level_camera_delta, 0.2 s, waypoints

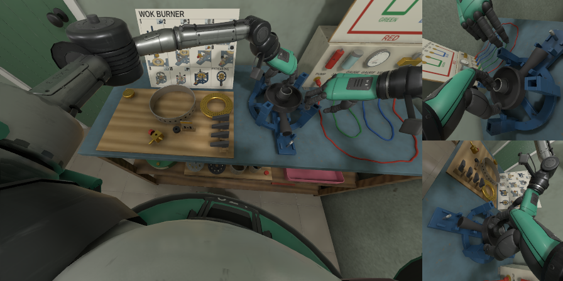R 329 350 298, 8 95 30, -91 -5 41, 38, tips 15 21 124, 24 73 125, 6 73 125, -10 40 66, -21 39 60. L 232 364 429, 14 94 30, -97 8 21, 38, tips 15 -22 124, 24 -75 125, 6 -74 125, -10 -40 65, -21 -40 59. Base. Head 14 57. Camera 513, -2 88 47, 100 2 0

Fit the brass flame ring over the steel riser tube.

R453502527500489500503t500499500i500501500m500501500r500500500l500500500 L444503497497487492495t500499500i500502500m500501500r500500501l500500501 B500500500
